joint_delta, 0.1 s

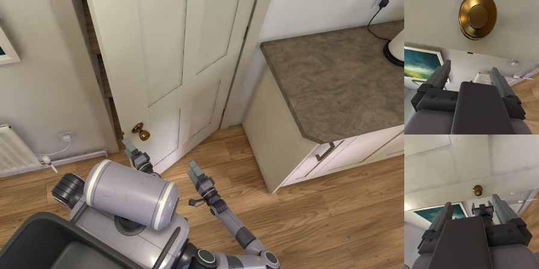R joints 41 48 -81 111 -122 -15 -98, 416 -30 840, 45 89 1, 0 2 -100, 94. L joints 0 4 -37 102 -90 -106 -11, 371 280 810, 36 93 0, -1 1 -100, 94. Torso joints 297. Camera -87 -218 2166, 45 15 -88, 48 -87 9

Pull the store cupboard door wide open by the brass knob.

R494423513463506535475500 L436532527557490474511500
